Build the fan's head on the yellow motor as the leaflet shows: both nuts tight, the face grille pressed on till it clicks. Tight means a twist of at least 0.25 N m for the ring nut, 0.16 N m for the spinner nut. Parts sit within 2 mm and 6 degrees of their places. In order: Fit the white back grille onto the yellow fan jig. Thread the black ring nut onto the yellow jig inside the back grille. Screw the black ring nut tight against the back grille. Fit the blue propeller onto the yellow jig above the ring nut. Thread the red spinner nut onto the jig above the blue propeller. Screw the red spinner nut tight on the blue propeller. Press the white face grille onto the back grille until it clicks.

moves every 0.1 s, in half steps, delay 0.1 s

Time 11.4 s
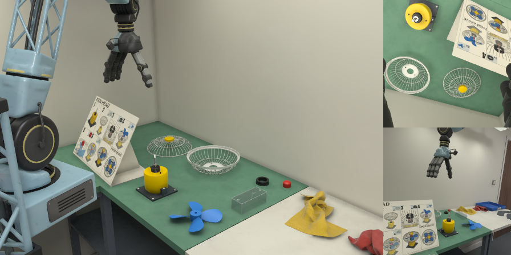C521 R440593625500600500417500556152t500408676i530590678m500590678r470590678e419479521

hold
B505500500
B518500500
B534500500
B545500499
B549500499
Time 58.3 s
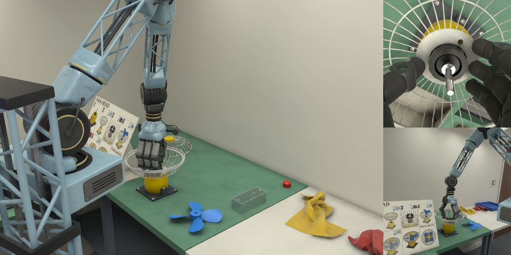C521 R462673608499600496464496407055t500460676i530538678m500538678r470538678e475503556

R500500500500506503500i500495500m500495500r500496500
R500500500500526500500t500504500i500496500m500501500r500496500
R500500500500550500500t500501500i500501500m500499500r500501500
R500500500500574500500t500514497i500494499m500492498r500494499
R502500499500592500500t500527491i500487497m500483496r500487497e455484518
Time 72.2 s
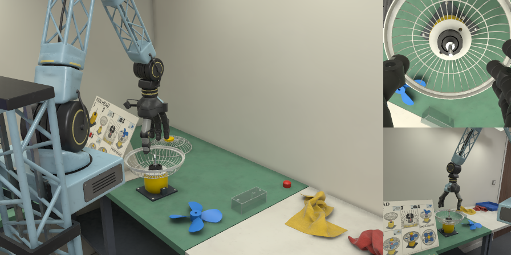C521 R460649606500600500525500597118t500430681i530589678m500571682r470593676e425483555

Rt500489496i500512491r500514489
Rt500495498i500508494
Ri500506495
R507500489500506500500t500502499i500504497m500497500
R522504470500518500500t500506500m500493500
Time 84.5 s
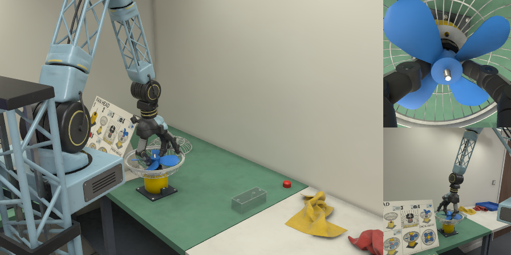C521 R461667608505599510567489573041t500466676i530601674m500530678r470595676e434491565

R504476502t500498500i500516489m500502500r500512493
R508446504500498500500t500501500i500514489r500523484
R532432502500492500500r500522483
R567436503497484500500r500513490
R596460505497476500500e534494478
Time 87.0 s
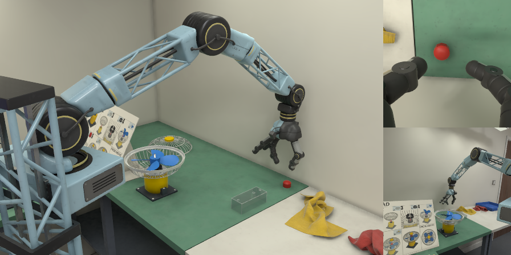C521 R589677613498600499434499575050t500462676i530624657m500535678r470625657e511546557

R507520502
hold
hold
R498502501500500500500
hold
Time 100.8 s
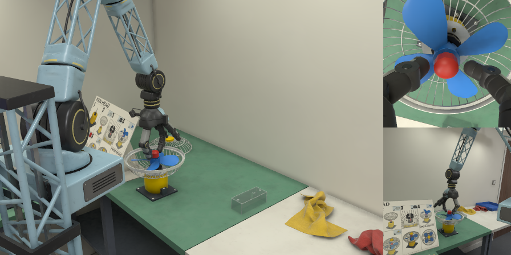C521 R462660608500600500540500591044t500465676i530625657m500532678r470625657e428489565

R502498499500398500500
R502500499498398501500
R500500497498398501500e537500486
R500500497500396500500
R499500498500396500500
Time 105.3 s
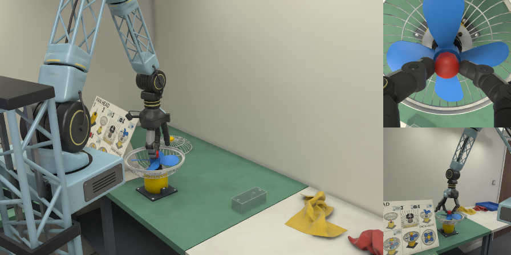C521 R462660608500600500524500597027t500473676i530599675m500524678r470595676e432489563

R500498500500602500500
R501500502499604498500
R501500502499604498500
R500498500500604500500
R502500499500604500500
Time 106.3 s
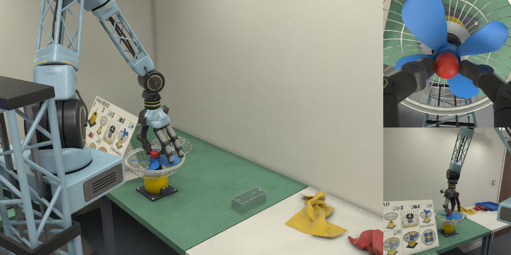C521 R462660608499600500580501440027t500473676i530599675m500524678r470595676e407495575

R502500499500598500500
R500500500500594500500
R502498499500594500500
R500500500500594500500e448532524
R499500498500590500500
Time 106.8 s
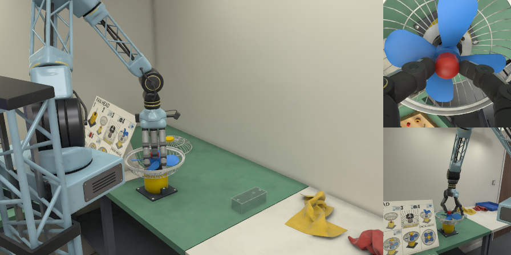C521 R462660608500600500502500400027t500474676i530599675m500524678r470595676e395501580

R499500498499580498500
R500500500500558500500
R500498500500528500500
hold
hold
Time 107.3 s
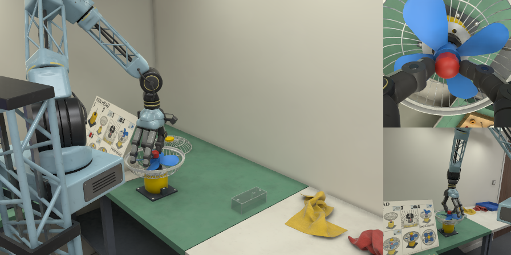C521 R461660608500600500451500413027t500474676i530599675m500524678r470595676e385507585

Rt500512496m500483494
R502498499500498500500t500504499m500494498
Rt500499500m500501500
R499498498500494500500
R499498498500474500500t500499500
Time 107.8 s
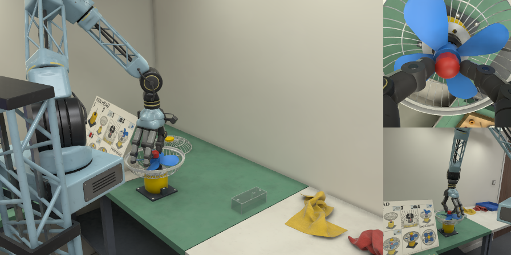C521 R462660608500600500452500412030t500472676i530599675m500526678r470595676e385507585

R502500499500452500500t500499500m500501500
R502500499500428500500t500497500m500502500e533478487
R500500500500412500500t500493500i500509495m500506500r500510495
R500500500500406500500i500515491m500506500r500517491
R502498499500406500500t500496500i500518488r500518489
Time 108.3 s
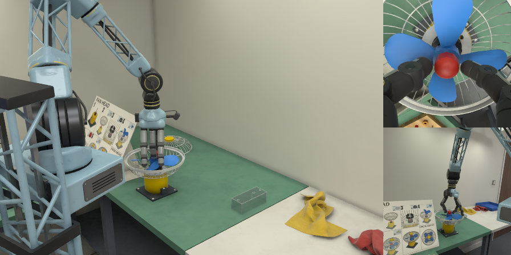C521 R461660608500600500511500401039t500467676i530604673m500529678r470601674e392502581

R500498500500404500500i500515489r500514490e545476479
R500500500500402500500i500509493r500511492
R501500502498402501500i500507494r500510492
R501500502498402501500
R500498500501400502500i500503497
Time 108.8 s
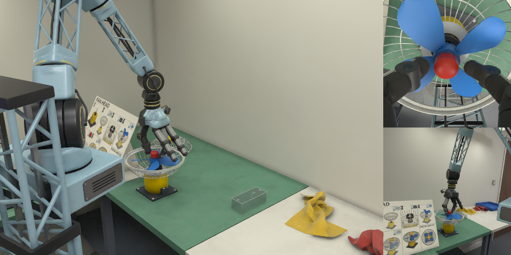C521 R462660608500600499586500449044t500465676i530622659m500532678r470622659e405495576

R500498500501398502500r500502498
R500500500500398500500
R498500501500398500500i500503497e539490482
R498500501500396500500i500504496
R499500498500396500500
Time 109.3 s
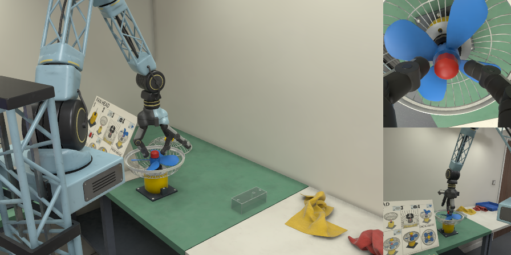C521 R462660608500600500591500542044t500465676i530622660m500532678r470625657e418491570

R502500499498396501500
R502498499498398501500i500503497
R500500497500398500500
R502500496501396502500
R503500497501396502500
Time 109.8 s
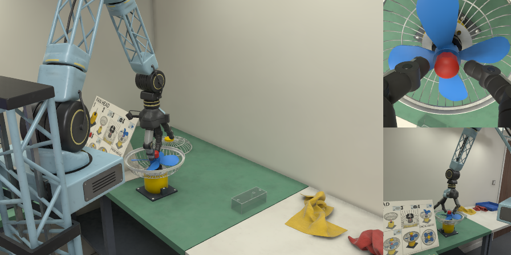C521 R461660608500600500515500599044t500465676i530621660m500532678r470625657e430489564

R502500499500398500500i500503497e536498481
R499500498500398500500
R499498498500396500500
R503498497500396500500i500503497
R502500499498398501500
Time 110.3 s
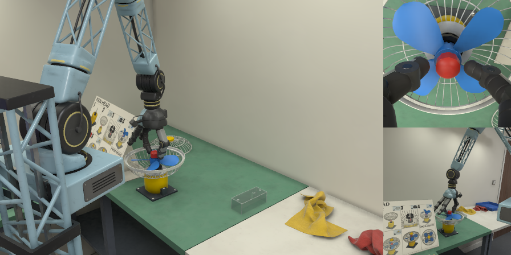C521 R462660607500600500425500566044t500465676i530620661m500532678r470625657e441488558

R499502498498398501500i500503497
R498500501500396500500i500503497e537504486
R498500501501396502500i500503497
R498500501501398502500i500503497
R500500500500398500500
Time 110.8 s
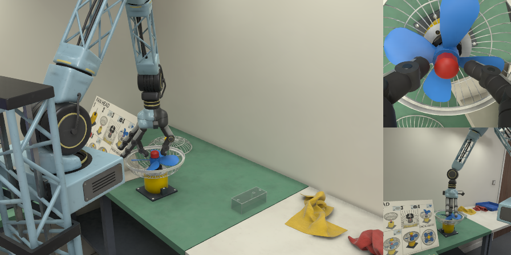C521 R462660607500600500403500474044t500465676i530617664m500532678r470625657e453489554

R500500500500396500500i500505496
R498500501500402500500e539510482
R500500500501414502500i500506495
R500500500501438502500i500505496
R502500499500470500500i500504496
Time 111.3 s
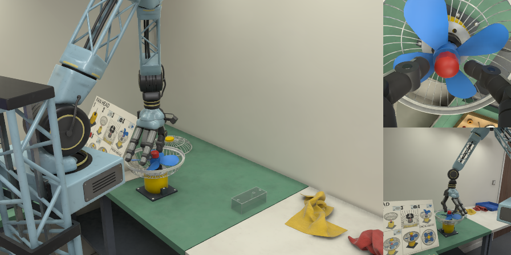C521 R462660608500600500459500409044t500465676i530621661m500532678r470625657e464492548

Ri500503497
hold
R500500500
Rt500504500m500496500
Rt500506500m500494500
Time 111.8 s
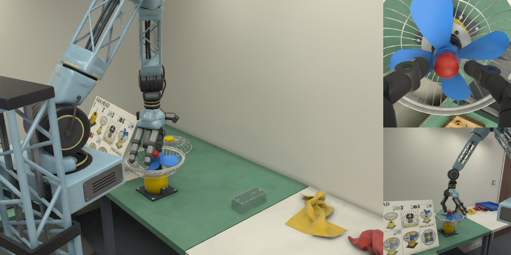C521 R462660608500600500466500406044t500465676i530624657m500532678r470625657e466492548

R500500500500502500500
Rt500506500m500494500
Rt500506500m500494500
R500500500500502500500t500506500m500494500
Rt500503499m500496499r500499501
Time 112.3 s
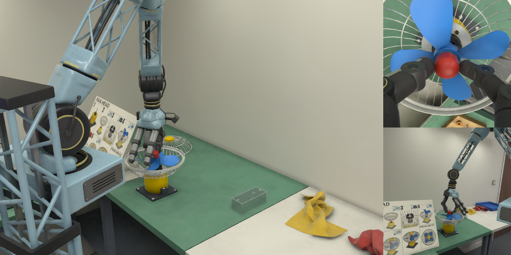C521 R462660608500600500465500406029t500472676i530624657m500525679r470625657e466492548

Rt500508497i500495504m500487495r500495505
R499500498500512500500t500513495i500493506m500479492r500493506
R499500498500534500500t500515495i500492506m500478491r500493506
R500500500500560500500t500516494i500492506m500477491r500492506
R498498501500586500500i500492506r500492506
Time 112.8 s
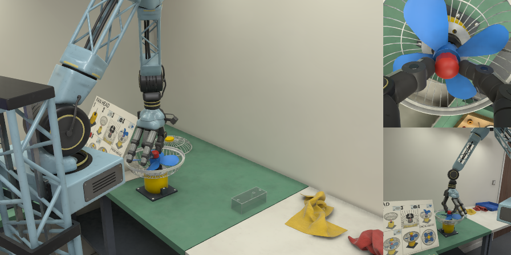C521 R462660608500600500449500414026t500474676i530617663m500523678r470618663e464492548

R498498501500600500500t500515495i500492505r500492506e451488522
R497498500500604500500i500492505r500492505
R498498501500604500500i500492505r500493505
R498500501500604500500i500492505r500495503
R498500501500602500500i500492504r500496502
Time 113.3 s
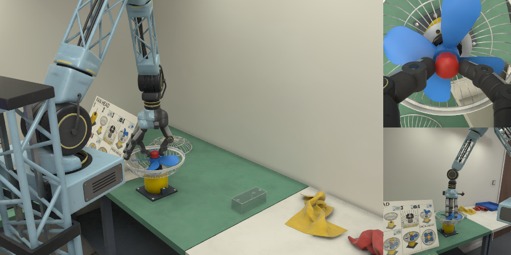C521 R462660608500600500400500492026t500474676i530605671m500523678r470607671e453489553

R498498501500602500500i500493504r500499500
R498498501500604500500i500494503r500498501
R498500501500604500500r500496502
R498500501500604500500e452500523
R498498501498604501500
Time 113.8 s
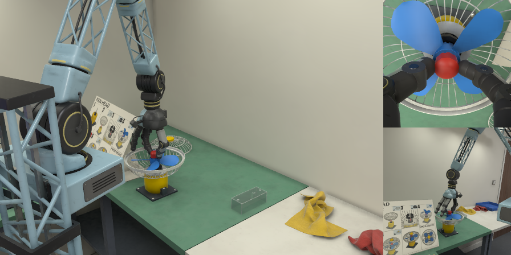C521 R462660608500600501438499578026t500474676i530595676m500523678r470601674e443488558

R498498501498604501500r500497501
R500500500500604500500
R500500500499604498500r500497501
R500498500499602498500r500497501
R501498502500602500500
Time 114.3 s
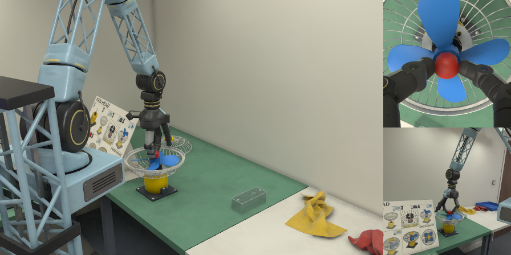C521 R462661608500600500531500595026t500474676i530595676m500523678r470596676e431489564

R500500500500604500500
R500500500500604500500
R500498500500604500500e449510523
R500498500500604500500
R500500500500604500500
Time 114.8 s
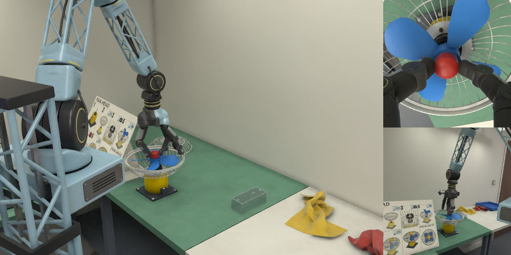C521 R462660608499600500596501526026t500474676i530595676m500523678r470595676e419491569

R500498500500604500500
R500498500500604500500
R500500500499602498500
R500498500499600498500e443524525
R500498500500598500500
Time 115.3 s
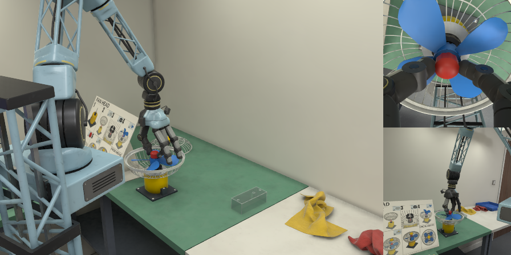C521 R462661608500600500576500435026t500474676i530595676m500523678r470595676e406495575

R500500500500596500500
R502500499500594500500e448528521
R500498500500594500500
R499498498500594500500
R500500500500586500500
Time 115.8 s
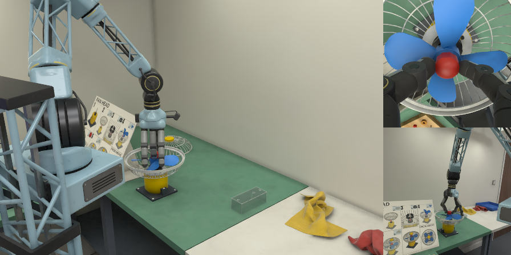C521 R462661608500600500495500400026t500474676i530595676m500524678r470595676e393503582

R500498500500574500500
R499498498500546500500
hold
R500498500500502500500
hold
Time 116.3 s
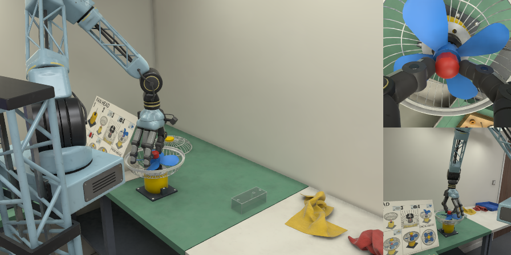C521 R461661608500600500451500413026t500474676i530595676m500523678r470595676e386507585

hold
Rt500512496m500482494
R500498500500498500500t500505499m500493498
Rt500499500m500501500
R499498498500494500500
R499498498500474500500t500499500e505494496
R502500499500450500500t500499500m500500499
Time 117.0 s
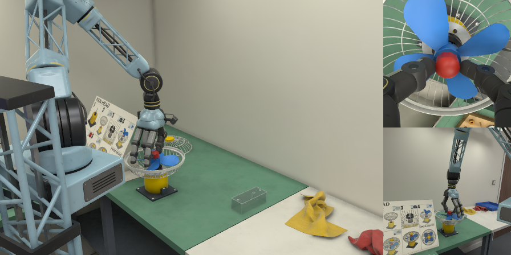C521 R461660608500600500453500412030t500472676i530595676m500526679r470595676e386507584

R502500499500428500500t500498500m500502500
R502500499500414500500t500494500i500508496m500507500r500509496
R502500499500406500500t500492499i500517491m500508500r500517491
R500500500500406500500t500495500i500517490m500505500r500517490e545474479
R500498500500404500500t500498500i500516489r500516489
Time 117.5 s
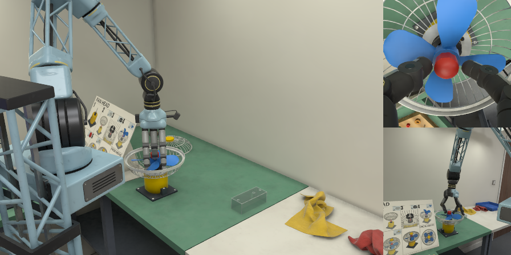C521 R462661608500600500520500402041t500467676i530603672m500531678r470603672e395501580

R500498500500402500500i500512491r500514490
R501500502500402500500i500510492r500510492
R501500502500402500500i500506494r500506495
R498500501500400500500i500504497e545482479
R500498500500398500500
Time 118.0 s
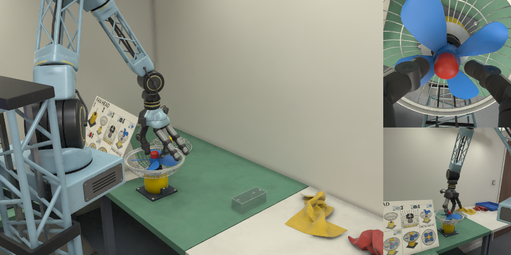C521 R462661608500600500590500457044t500465676i530622659m500533678r470623658e408495574

R500500500498398501500
R500500500498398501500
R500500500501396502500
R499498498501396502500
R500498497500398500500e539492482
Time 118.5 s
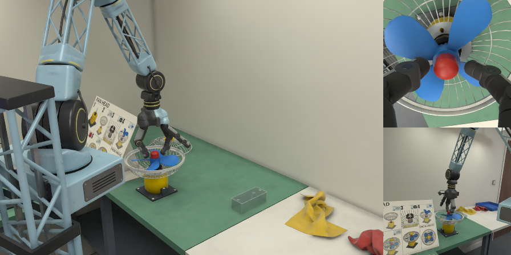C521 R462661608500600500586500551044t500465676i530625657m500533678r470625657e421491569

R500500500500398500500
R499500498498396501500
R503500497500396500500
R503500497500398500500
R500500497500398500500
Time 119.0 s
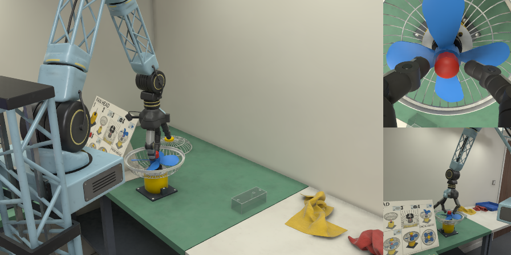C521 R462661608500600500505500600044t500465676i530624657m500533678r470625657e432489563

R500500497500396500500
R500500497500396500500e539500482
R502500499498398501500
R500500500498398501500
R500500500501396502500
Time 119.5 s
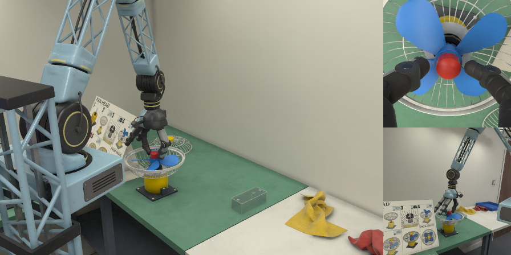C521 R462661607500600500419500559044t500465676i530624657m500533678r470625657e443488558

R500500500501396502500e538504480
R498500501500398500500
R497500503500398500500
R498500501500396500500
R502500499500396500500
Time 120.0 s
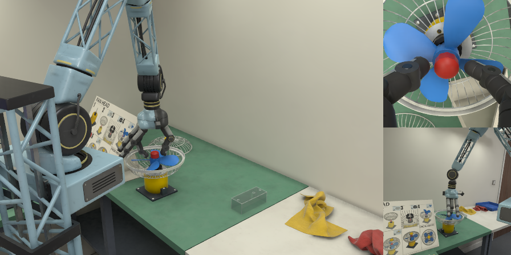C521 R461661608500600500406500465044t500465676i530624657m500533678r470624657e454490553

R500500500501404502500
R500500500501416502500
R500500500500438500500
R500500500500470500500
hold
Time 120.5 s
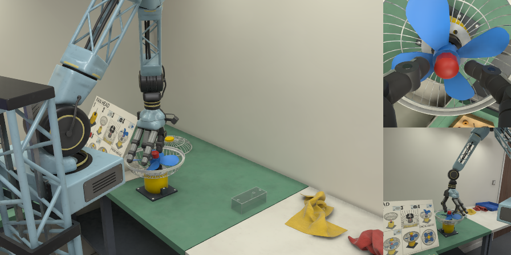C521 R462661607500600500462500407044t500465676i530624657m500533678r470624657e465492548

hold
Rt500502500m500498500
Rt500506500m500495500
Rm500494500
R500500500500502500500t500506500m500494500
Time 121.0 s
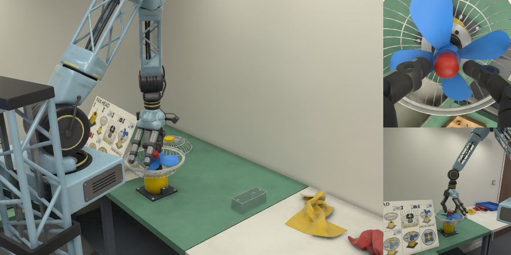C521 R462660608500600500465500406038t500468676i530624657m500530678r470624657e466492548

Rt500506500m500494500
Rt500506500m500494500
Rt500501500m500498500
R499500498500506500500t500509497i500498502m500487495r500497502
R499500498500526500500t500518493i500494505m500474489r500493506
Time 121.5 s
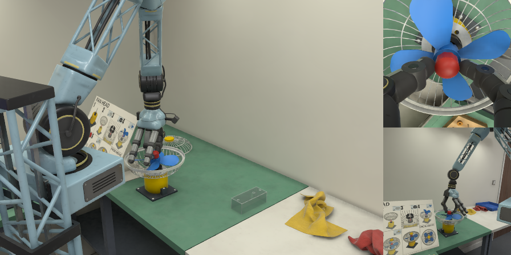C521 R462660608500600500464500407029t500473677i530624657m500525679r470624657e466492548

R500500500500550500500t500525489i500493506m500465483r500493506
R500498500500578500500t500524490i500492506r500492506
R499498498500598500500t500524490i500492506m500465484r500492506e451486522
R499498498500606500500i500492506r500492506
R497496500500608500500i500492505r500492505
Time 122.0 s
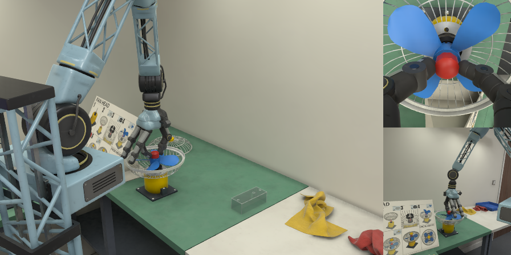C521 R462661608500600500414500448025t500474676i530614666m500523677r470613666e459491551

R497496500500608500500i500492505r500492505
R497498500500608500500i500492505r500492505
R498496501500608500500i500492504r500492504
R498496501498608501500
R498498501497608500500
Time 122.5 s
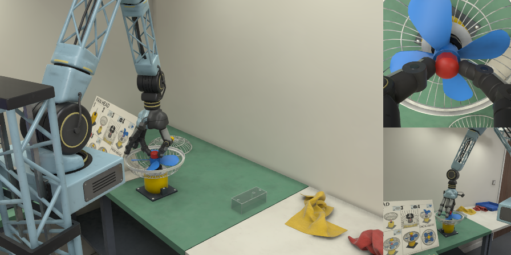C521 R462661608499600501411499546025t500474676i530601674m500523678r470600674e447489557

R498496501499608498500i500495502r500496502e446498523
R498496501500608500500
R498498501500608500500
R498496501500608500500
R498496501499608498500
